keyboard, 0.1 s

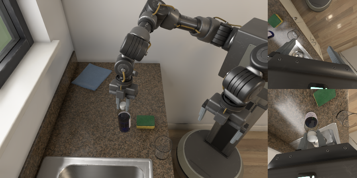R -44 643 516, -6 98 -20, 95 0 -30, 29. L 284 543 347, 0 100 0, 69 0 -72, 110. Camera 850, 0 72 70, 100 -1 0

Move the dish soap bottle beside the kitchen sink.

R> d11 s19 q3 x8
